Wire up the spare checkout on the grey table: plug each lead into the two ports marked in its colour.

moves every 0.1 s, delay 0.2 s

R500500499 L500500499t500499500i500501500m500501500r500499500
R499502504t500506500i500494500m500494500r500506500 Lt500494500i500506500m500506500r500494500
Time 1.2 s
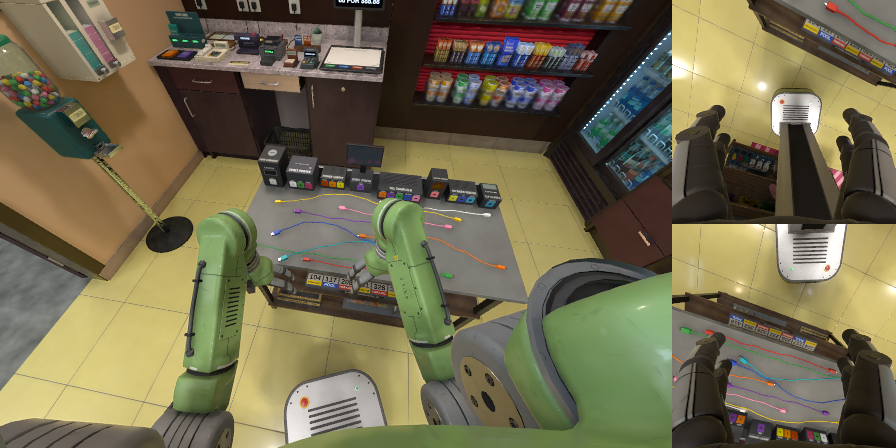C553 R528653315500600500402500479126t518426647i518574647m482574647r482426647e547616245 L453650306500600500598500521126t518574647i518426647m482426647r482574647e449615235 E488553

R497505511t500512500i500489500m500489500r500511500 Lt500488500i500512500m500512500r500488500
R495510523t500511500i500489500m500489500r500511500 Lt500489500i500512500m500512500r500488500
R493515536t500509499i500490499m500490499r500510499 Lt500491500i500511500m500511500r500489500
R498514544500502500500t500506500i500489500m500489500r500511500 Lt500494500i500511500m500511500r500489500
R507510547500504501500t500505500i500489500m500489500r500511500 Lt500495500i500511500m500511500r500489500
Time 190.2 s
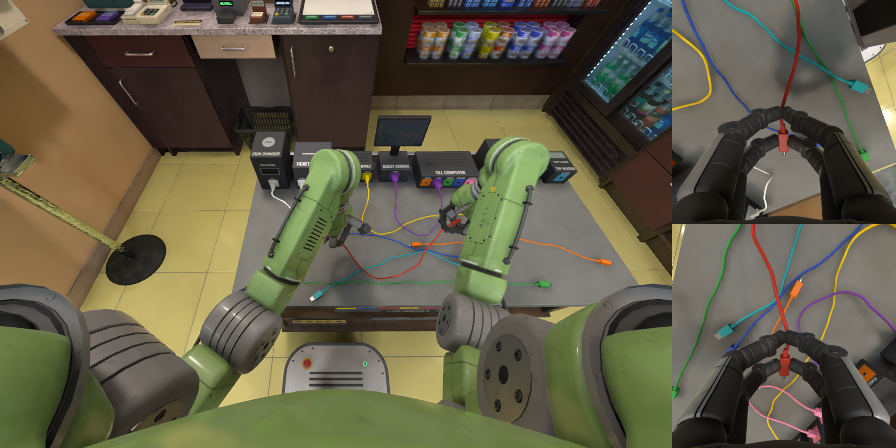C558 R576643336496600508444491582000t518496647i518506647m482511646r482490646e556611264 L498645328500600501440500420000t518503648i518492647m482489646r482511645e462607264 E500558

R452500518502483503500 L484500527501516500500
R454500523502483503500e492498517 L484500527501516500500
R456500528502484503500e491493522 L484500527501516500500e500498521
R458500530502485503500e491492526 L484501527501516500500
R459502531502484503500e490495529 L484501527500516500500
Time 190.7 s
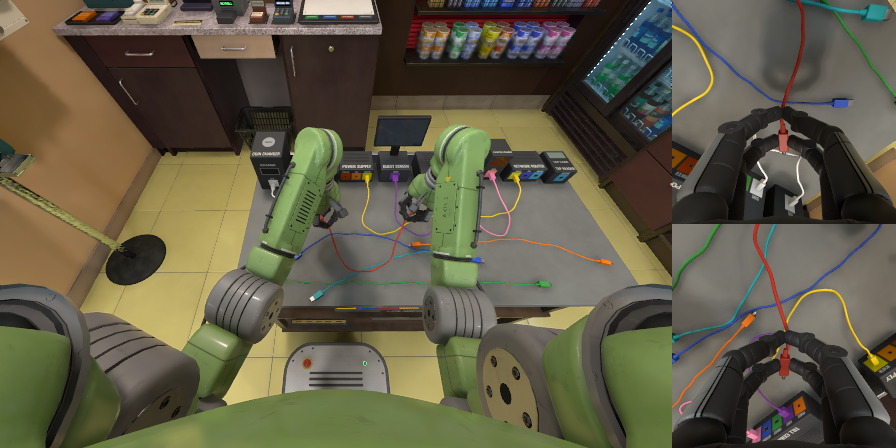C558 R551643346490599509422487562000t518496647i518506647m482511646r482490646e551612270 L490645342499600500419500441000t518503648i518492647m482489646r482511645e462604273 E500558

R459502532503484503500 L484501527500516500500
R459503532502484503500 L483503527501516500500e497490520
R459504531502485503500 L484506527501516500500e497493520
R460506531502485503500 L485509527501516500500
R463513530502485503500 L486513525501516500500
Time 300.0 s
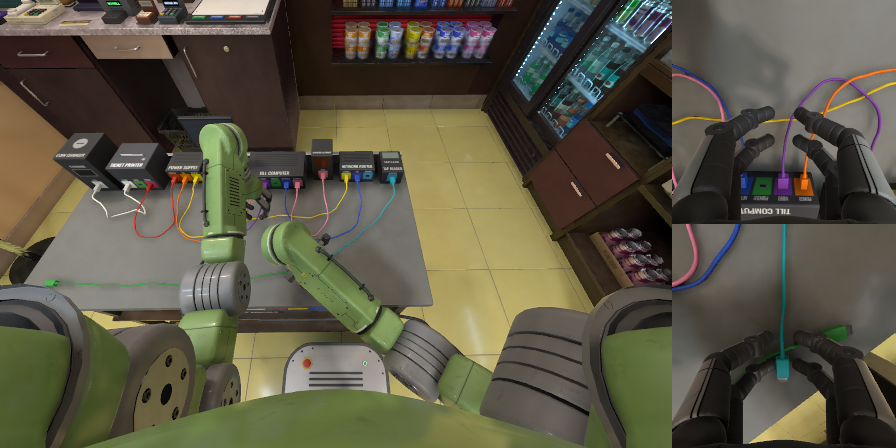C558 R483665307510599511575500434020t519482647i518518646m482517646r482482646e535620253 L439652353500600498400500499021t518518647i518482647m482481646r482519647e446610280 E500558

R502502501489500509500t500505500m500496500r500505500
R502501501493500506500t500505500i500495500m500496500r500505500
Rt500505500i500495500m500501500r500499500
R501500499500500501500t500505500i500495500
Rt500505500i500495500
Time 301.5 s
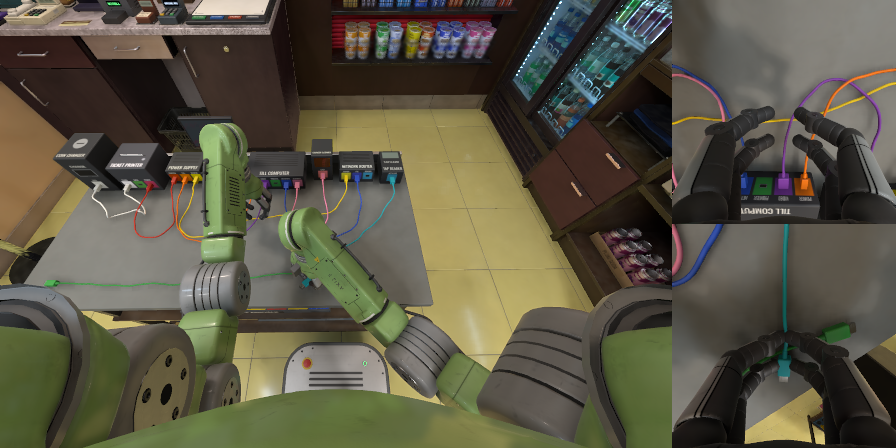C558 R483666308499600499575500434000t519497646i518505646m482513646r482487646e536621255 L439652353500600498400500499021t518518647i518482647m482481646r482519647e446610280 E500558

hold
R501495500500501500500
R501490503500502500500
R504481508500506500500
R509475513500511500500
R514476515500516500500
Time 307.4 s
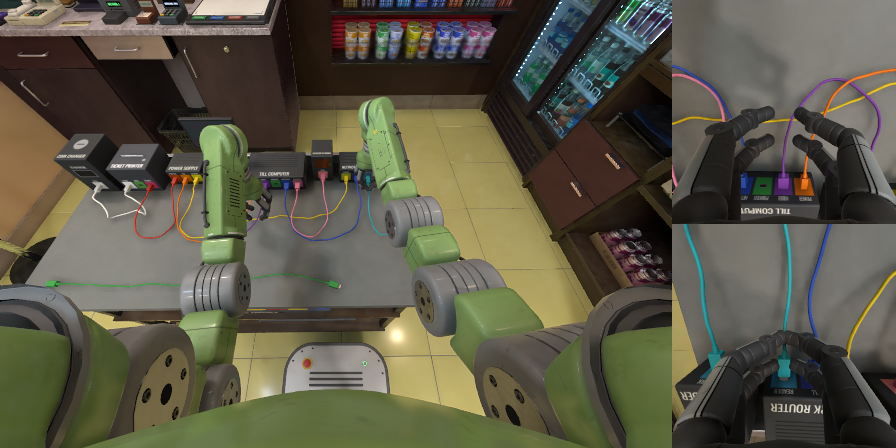C558 R528660387503600497400503494000t519497646i518505646m482512646r482487645e538604313 L439653353500600498400500499021t518518647i518482647m482481646r482519647e446611280 E500558

R501497506
R501498506
R501497506
R501496508
R501496509
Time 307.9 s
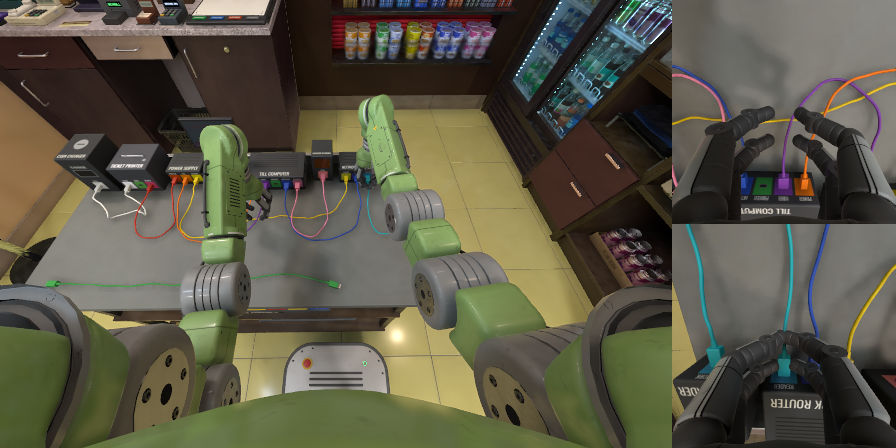C558 R528660389503600496400503495000t519497646i518505646m482512646r482487645e538601315 L439653353500600498400500499021t518518647i518482647m482481646r482519647e446611280 E500558

hold
R501496508
hold
hold
R501498501
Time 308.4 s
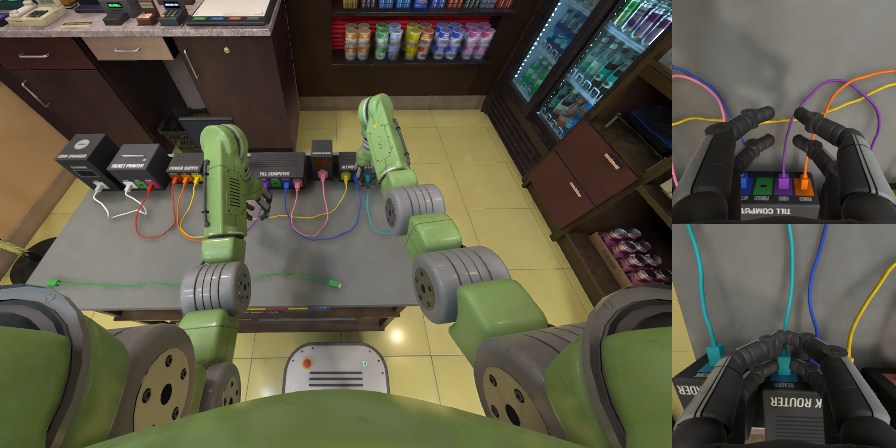C558 R528660390503600496400503495000t519497646i518505646m482512646r482487646e537599317 L439653354500600499400500499021t518518647i518482647m482481646r482519647e446611281 E500558

R501499496
R501499496
hold
hold
hold
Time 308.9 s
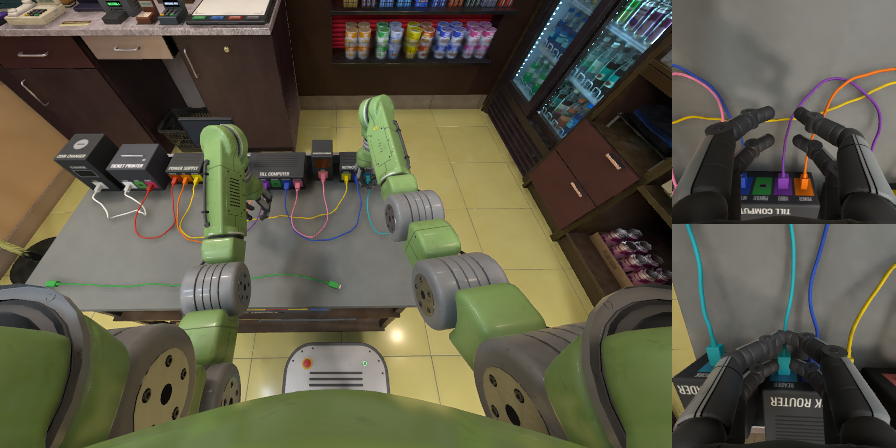C558 R528660389503600497400503495000t519497646i518505646m482512646r482487645e538602314 L439653353500600498400500499021t518518647i518482647m482481646r482519647e446611280 E500558

R500499500t499530479i500459468m500459472r500540473
R500499502t499520486i500469479m500468481r500531482
R501498501500500500500t499501496i500492494m500488495r500512495
R501498500t500487500i500511500m500504500r500496500
R501497499t500486501i500515501m500506501r500494501
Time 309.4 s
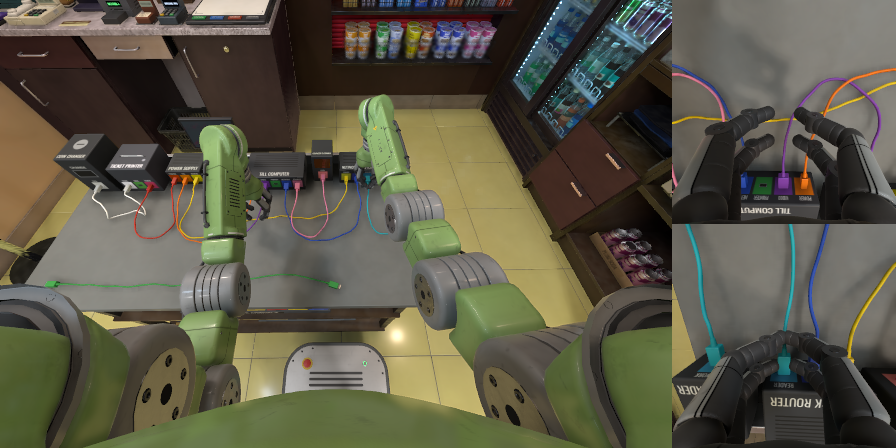C558 R528660389503600497400503495000t519496646i518505646m482512646r482487646e538602315 L439653353500600499400500499021t518518647i518482647m482481646r482519647e446611280 E500558

R501496497i500515502m500506501r500494501
R500494494t500495501i500507501
R500492490t500499500m500501500r500499500
R500487483500503500500
R499484474500506501500r500501500
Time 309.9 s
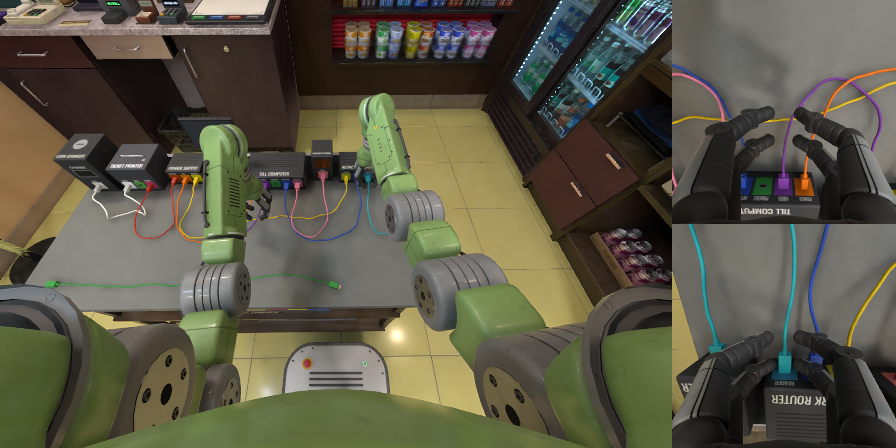C558 R528658388503600497400503495021t519481647i518519647m482519647r482481647e538602314 L439653353500600498400500499021t518518647i518482647m482481646r482519647e446611279 E500558

R499486463500511501500
R499490454500515501500
R499497449500517501500
R499502450500517501500
R499504460500513501500
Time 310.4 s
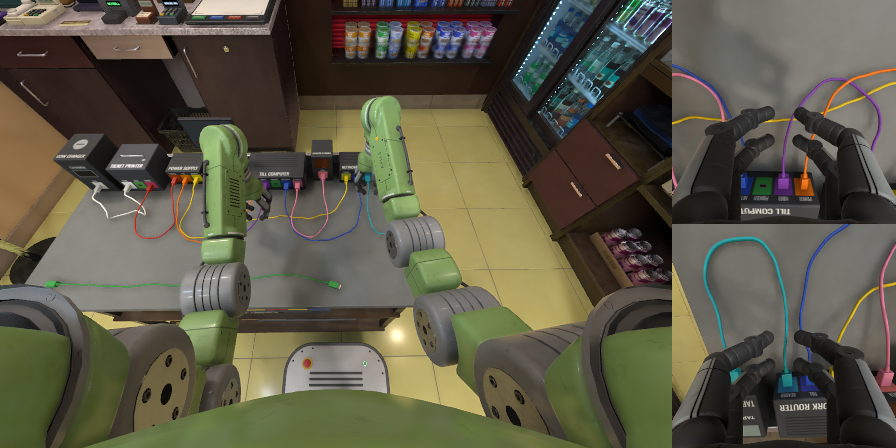C558 R527652374502600498400502509021t519482647i518519647m482519647r482481647e539611302 L439653353500600498400500499021t518518647i518482647m482481646r482519647e446611279 E500558

R499504473499509501500
R500503486499505501500
R500501495499502500500
R500500499
hold
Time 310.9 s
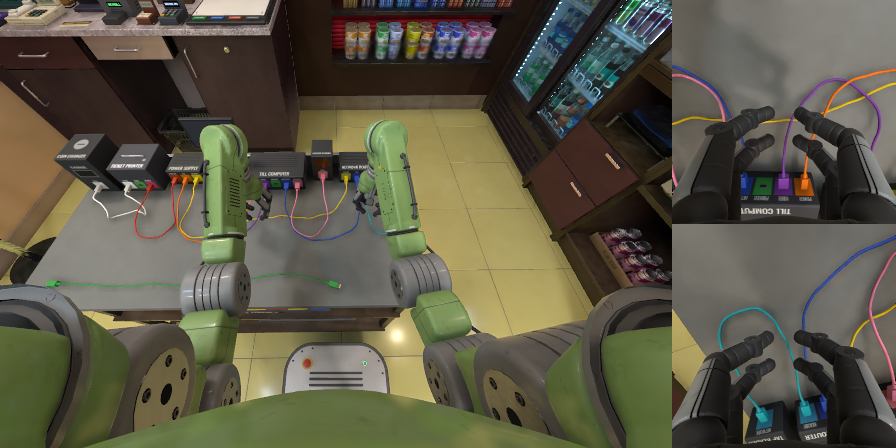C558 R526653357499600499404500529021t519482647i518519647m482519647r482481647e540618287 L439653353500600498400500499021t518518647i518482647m482481646r482519647e446611280 E500558

hold
B499504500
B499512500
B498521500
B496529500
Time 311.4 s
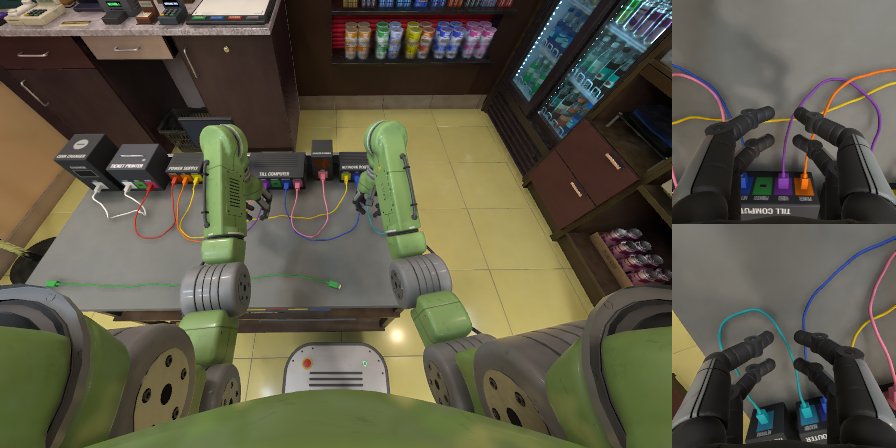C558 R526653357500600499404500529021t519482647i518519647m482519647r482481647e540618286 L439653353500600498400500499021t518518647i518482647m482481646r482519647e446611280 E500558

B495537500
B494545500
B494552500
B493557500
L499500499 B493560500
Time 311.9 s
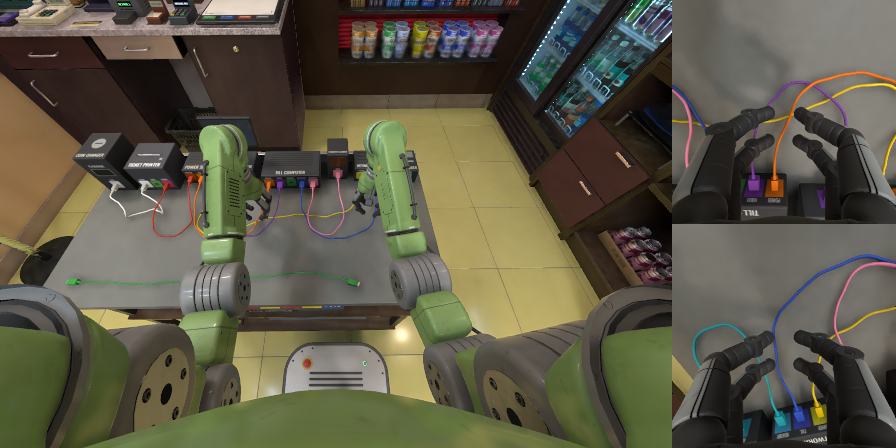C558 R526653357499600498404500529021t519482647i518519647m482519647r482481647e539618286 L438653353500600498400500499021t518518647i518482647m482481646r482519647e445611280 E500558

B492564501
B491566501
B491567500
B492568500
B492567500
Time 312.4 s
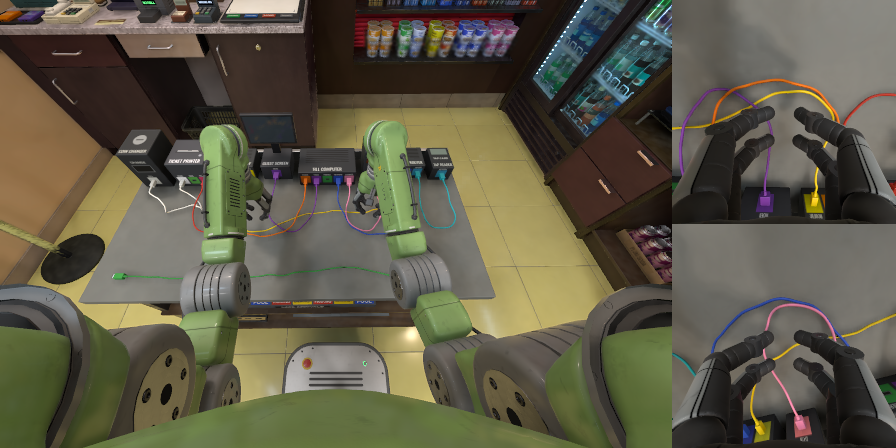C558 R526653357500600498404500529021t519482647i518519647m482519647r482481647e540618286 L439653353500600498400500499021t518518647i518482647m482481646r482519647e446611279 E500558

B492563500
B492559500
B493555501
B494549501
B495543500
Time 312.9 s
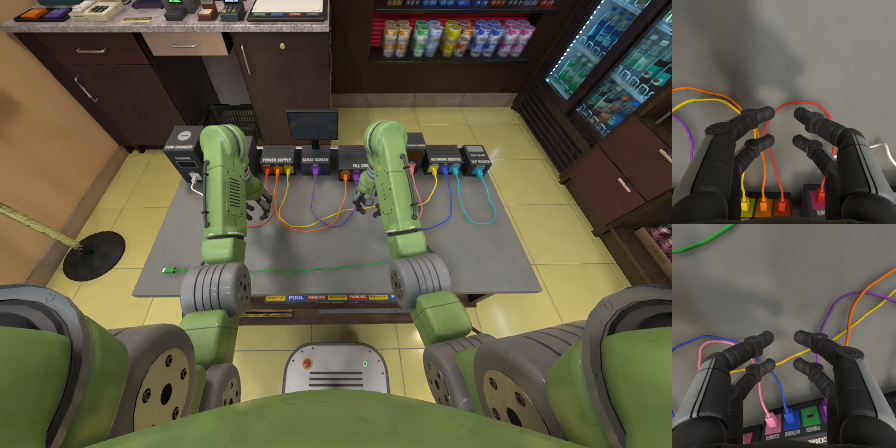C558 R527653357500600498404500529021t519482647i518519647m482519647r482481647e541618287 L439653353500600498400500499021t518518647i518482647m482481646r482519647e447611280 E500558

B496536500
B497528500
B498519500
B498510500
hold
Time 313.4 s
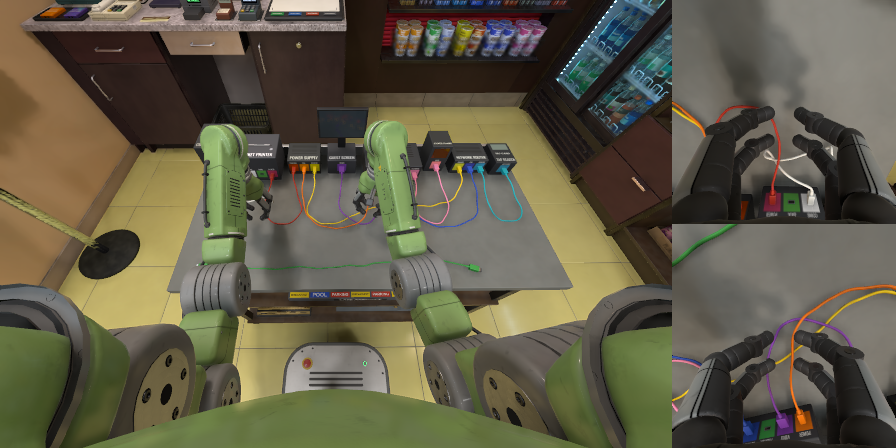C558 R527653357500600498404500529021t519482647i518519647m482519647r482481647e542618287 L440653353500600498400500499021t518518647i518482647m482481646r482519647e448611280 E500558

hold
hold
hold
hold
hold
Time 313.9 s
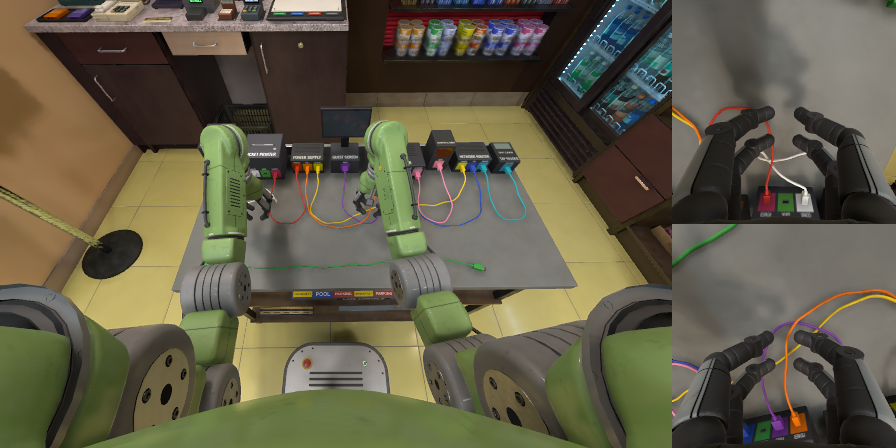C558 R526653357499600499404500529021t519482647i518519647m482519647r482481647e540618287 L439653353500600498400500499021t518518647i518482647m482481646r482519647e446611280 E500558

hold
hold
hold
R505499496500503500500t500498500i500501500m500501500r500499500 L499499496500497500500t500502500i500498500m500499500r500501500
R510498492500507500500 L496498492500492500500
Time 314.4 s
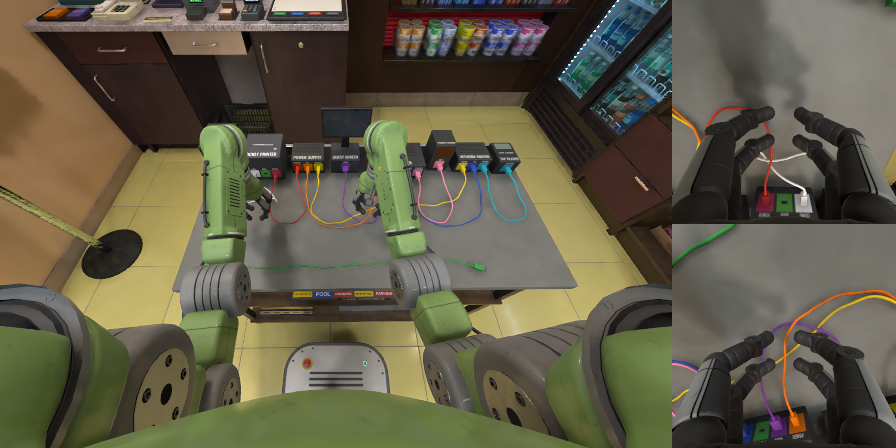C558 R526653357500600498404500529021t519482647i518519647m482519647r482481647e540618287 L439653353500600498400500499021t518518647i518482647m482481646r482519647e446611280 E500558

R518497487500512500500t500499500 L493498487500487500500
R524497484500516500500r500499500 L491497483500483500500r500501500
R528497482500518500500 L489497481500481500500
R529497482500518500500 L489497481500480500500
R529497482500519500500 L489497482500480500500
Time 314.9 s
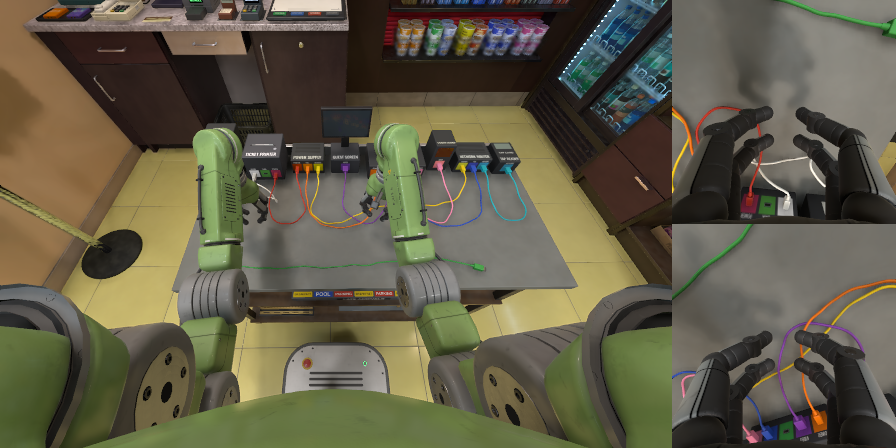C558 R533653352499600499410500544024t519480647i518520647m482520647r482481647e543617281 L436653349500600499402500482024t518520647i518480647m482480646r482520647e446612276 E500558

R529497482499519500500 L489498483499480500500
R529498482499519500500 L489498483499480500500
R529498483499519500500 L488499482499480500500
R529499483500519500500 L488500482500481500500
R529499483500518499500 L488500483500481500500
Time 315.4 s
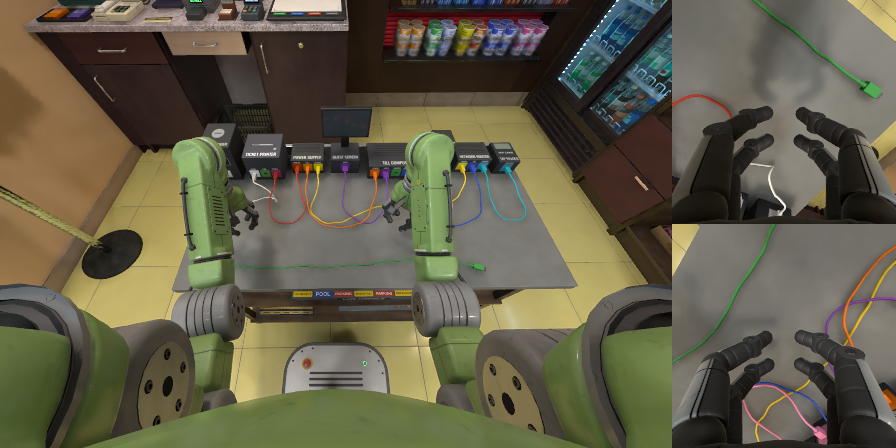C558 R548651344498600499430500571024t519480647i518520647m482520647r482480647e549616272 L430652340501600499414500448025t518520647i518480647m482480646r482520647e444614269 E500558

R530500483500518499500 L488501486500480500500
R530501485499519500500 L486501488499480500500
R531502487499519500500 L485503491499480500500
R532502489500519500500 L484503493500480500500
R532503490500519500500 L484503494500480500500
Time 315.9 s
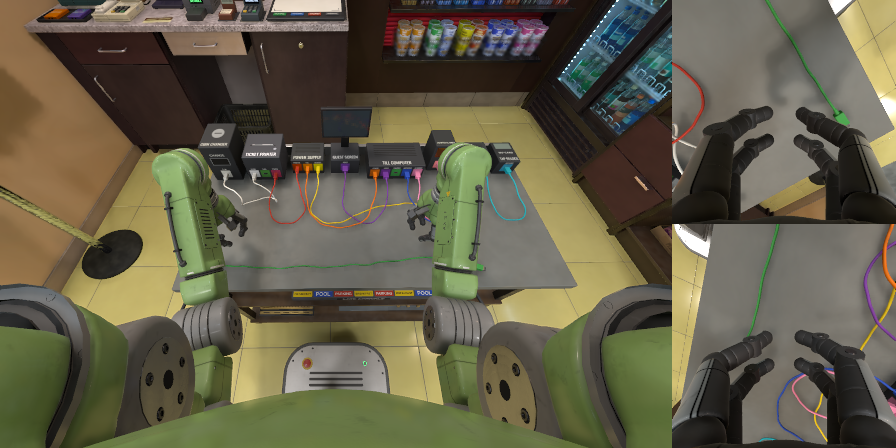C558 R563651336498600499458499591024t519480647i518520647m482520647r482480647e553616265 L424652332502600499438500422025t518520647i518480647m482480646r482520647e443616264 E500558

R533504490500519500500 L483503492500481500500
R534504489500518499500 L485505486500481500500
R534504487500518499500 L487505480500480500500
R533504485500519499500 L490505475500480500500
R532505482500519500500 L492504473500482500500
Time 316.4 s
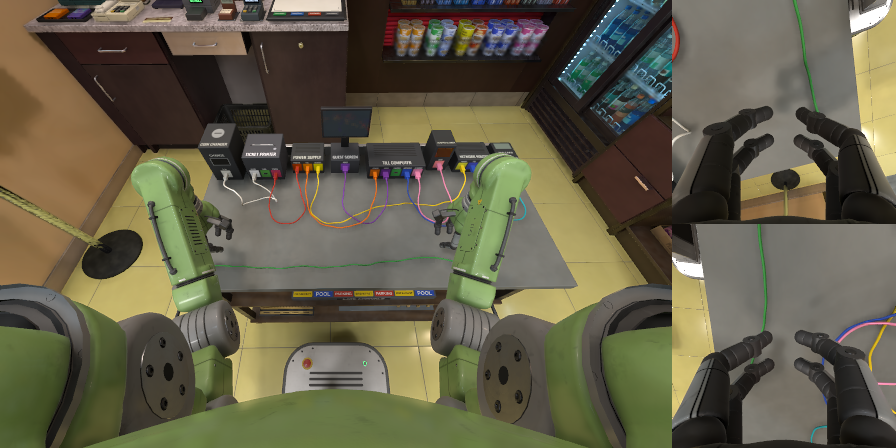C558 R580653330497600500490500600024t519480647i518520647m482520647r482480647e557618263 L415654328503600500469501405025t518520647i518480647m482480646r482520647e442619262 E500558

R529505478500518500500 L495503478499486500500
R525504476500517500500 L497502486499491500500
R517503480499513499500 L498501493499495501500
R510502486499509499500 L499501496
R505501492 L500500498500499500500
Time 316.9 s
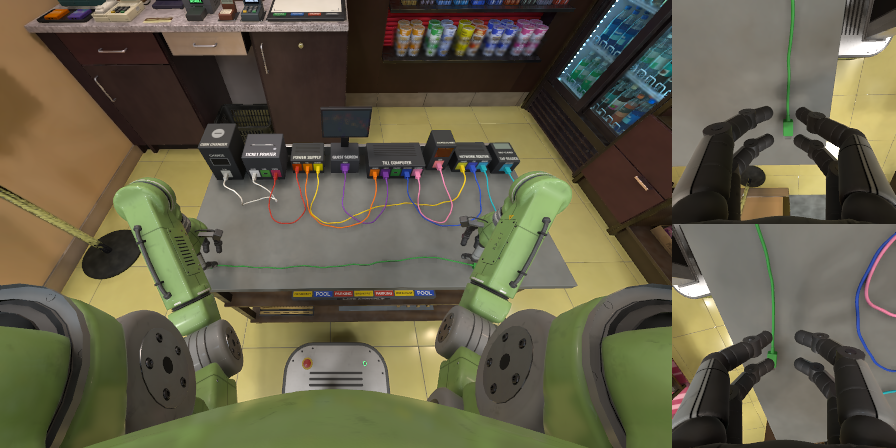C558 R596656321497600501523499597024t519480647i518520647m482520647r482480647e559621260 L412656318503600500497500400025t518520647i518480647m482480646r482520647e444621254 E500558

R502500495500502500500
hold
R500500498
hold
hold
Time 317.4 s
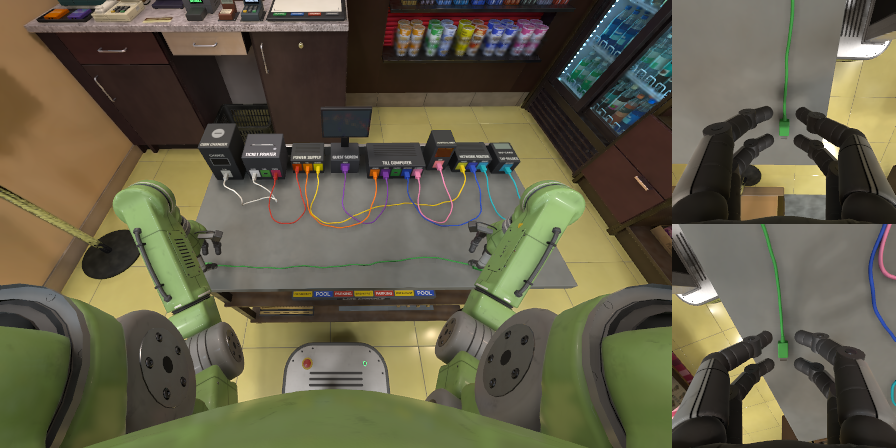C558 R599656317497600501532500595024t519480647i518520647m482520647r482480647e559621257 L411656317502600500500500400025t518520647i518480647m482480646r482520647e444621253 E500558

hold
hold
L499500499
R499499499
hold
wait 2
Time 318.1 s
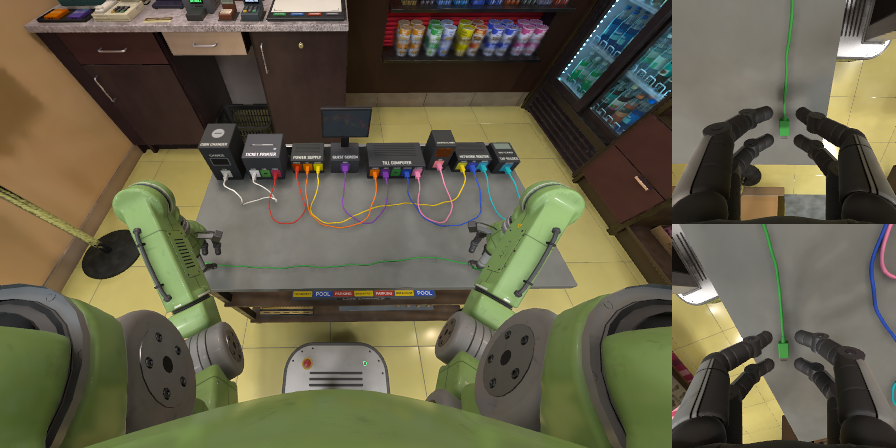C558 R599657317497600501532500595024t519480647i518520647m482520647r482480647e559622257 L411657317502600500500500400025t518520647i518480647m482480646r482520647e444621253 E500558

R499507499 L498507498
R498515499e498508497 L497515498e500507498
R498520499e497508495 L498521498e502508496
R499521499e498503497 L499521499e502508496
R500517498 L499517499
R500510499 L499510499
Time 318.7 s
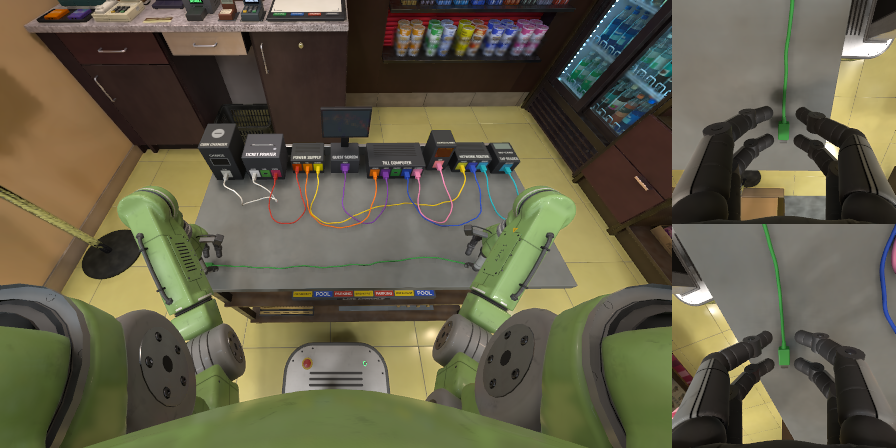C558 R598662317497600501532500595024t519480647i518520647m482520647r482480647e558624256 L410662316503600500500500400025t518520647i518480647m482480646r482520647e444623253 E500558

L500505499
hold
hold
R500501499499500498500t500503500i500497500m500498500r500503500 L501500499500501502500t500497500i500503500m500502500r500498500
R499500499499500497500t500505500i500495500m500495500r500505500 L501500499500501503500t500495500i500505500m500504500r500496500
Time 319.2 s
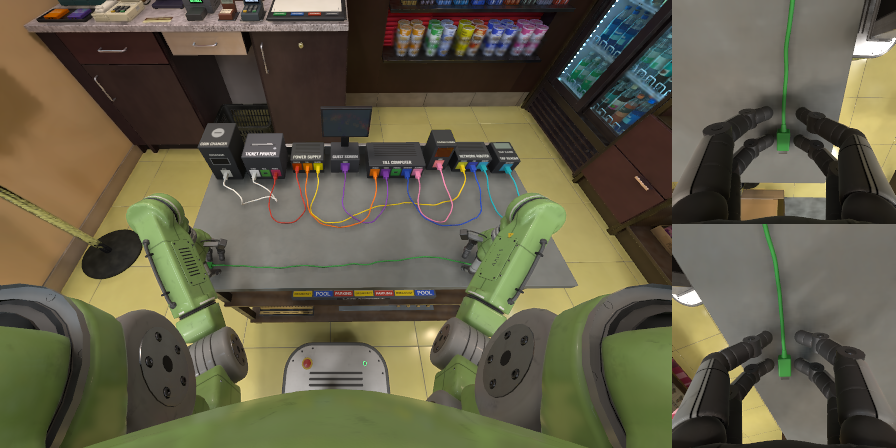C558 R598666317498600501532500595024t519480647i518520647m482520647r482480646e558625256 L410666317502600500500500400025t518520647i518480647m482480646r482520646e445625252 E500558

Rt500505500i500495500 L500500499500500503500t500495500i500505500r500496500
R500500499500500499500t500505500i500495500m500495500r500505500 L500500499t500495500i500505500m500504500r500496500
R500500499t500505500i500495500m500495500r500505500 Lt500495500i500505500m500504500r500496500
Rt500505500i500495500m500498500r500502500 Lt500495500i500505500m500504500r500496500
Rt500505500i500495500m500500499r500500499 Lt500495500i500505500m500499500r500500501
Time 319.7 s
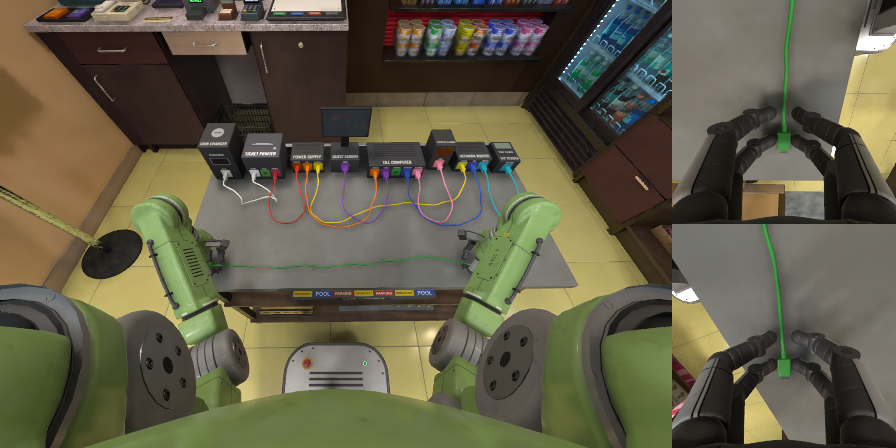C558 R598666317501600500532500595013t519486647i518515647m482515647r482484647e557625255 L410666316499600500499500400015t518515647i518484647m482484646r482516646e445626251 E500558

Rt500505500i500495500m500500499r500500499 Lt500495500i500505500m500499500r500501500
Rt500505500i500495500 Lt500495500i500505500
Rt500505500i500495500 Lt500495500i500505500
Rt500506499i500494499 Lt500494500i500506500
Rt500507499i500493499 Lt500493499i500507499
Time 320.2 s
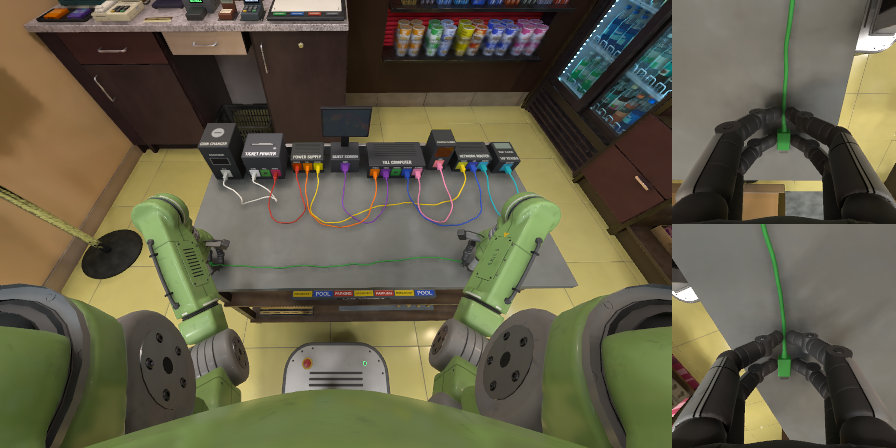C558 R598666317501600500532500595001t519493647i518509647m482516647r482485646e557625255 L410666316499600500499500400001t518508647i518490647m482484647r482516647e445626251 E500558

Rt500503499i500497499 Lt500495499i500505499
Rt500514493i500480490m500482493r500517493 Lt500485492i500521490m500518493r500482493
Rt500526484i500464477m500466482r500533482 Lt500474484i500536477m500534482r500466482
Rt500534476i500454464m500457471r500542471 Lt500465475i500546463m500543470r500457470
Rt500531478i500456466 Lt500466476i500546464m500542471r500458471
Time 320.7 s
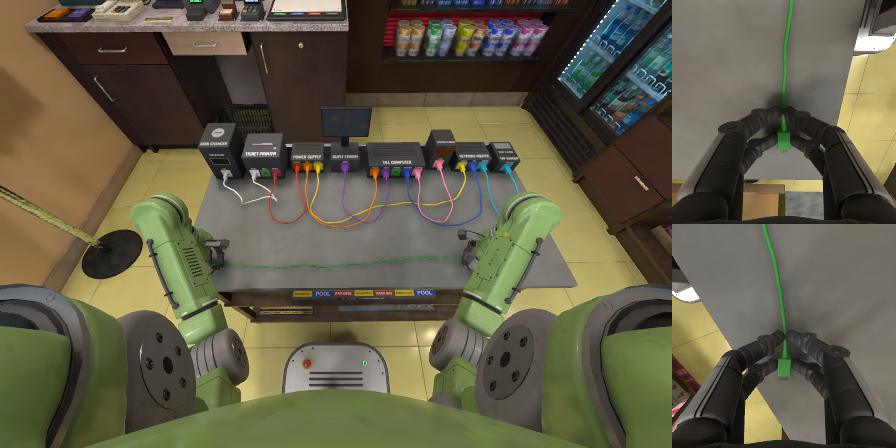C558 R598666317501600500532500595000t519494648i518509648m482514646r482486646e557625255 L410666317499600500499500400000t518506648i518491648m482486646r482514646e445626252 E500558

Ri500458467m500459472r500540473
Lm500541472
hold
R499496500500499500500 L500497499500501500500
R498490502500498500500 L501491501500502500500
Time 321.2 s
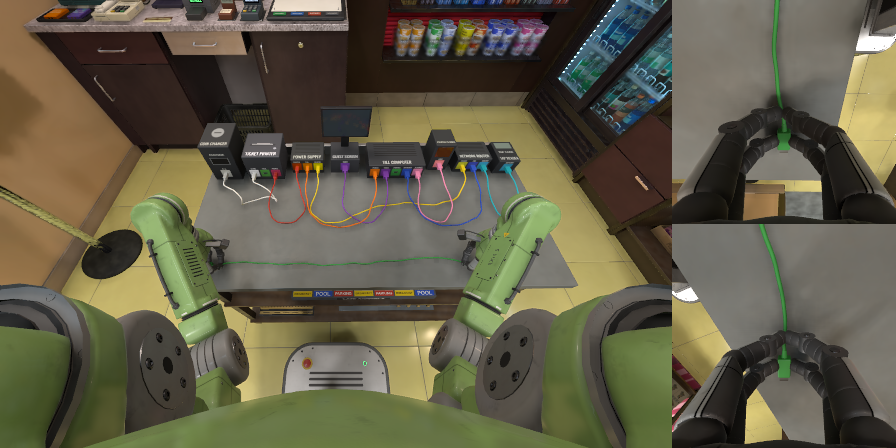C558 R598666317501600500532500595000t519497646i518506646m482513646r482487645e557625255 L410666317499600500499500400000t518504647i518491648m482488646r482513646e445626251 E500558

R494480507500494500500e501496502 L503480507500505500500e498483506
R490473512500489500500 L506473512500508500500
R486473519500485500500 L508473518500512500500
R483479521500483500500 L510479522500514500500
R482484523500481500500 L510484523500516500500
